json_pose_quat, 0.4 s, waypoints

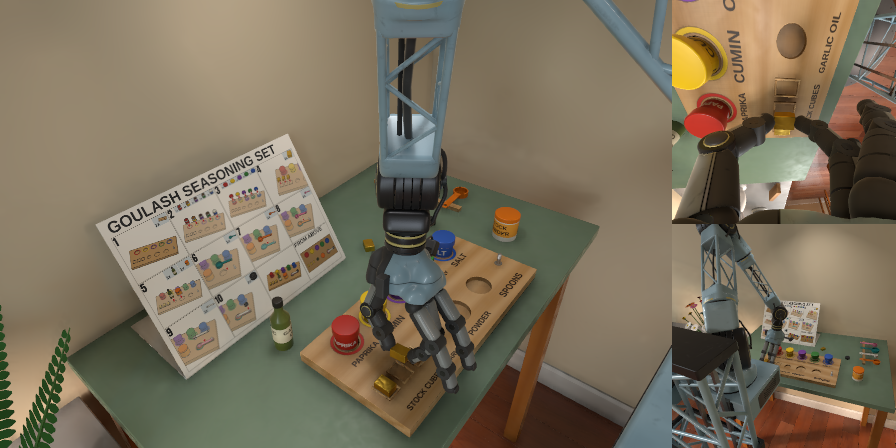R 483 103 80, -13 16 -98, -99 -12 11, 25, tips 0 -25 176, 30 102 173, 0 24 178, -30 103 172. Camera 166 518 686, 60 -55 -58, -70 -72 -5
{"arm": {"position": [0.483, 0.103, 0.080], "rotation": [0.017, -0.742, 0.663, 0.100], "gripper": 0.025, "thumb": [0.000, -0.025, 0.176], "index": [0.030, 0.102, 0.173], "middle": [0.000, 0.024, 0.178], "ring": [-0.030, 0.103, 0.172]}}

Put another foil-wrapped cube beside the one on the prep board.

{"arm": {"position": [0.479, 0.107, 0.068], "rotation": [0.017, -0.732, 0.674, 0.103], "gripper": 0.010, "thumb": [0.000, -0.020, 0.175], "middle": [0.000, 0.017, 0.176]}}
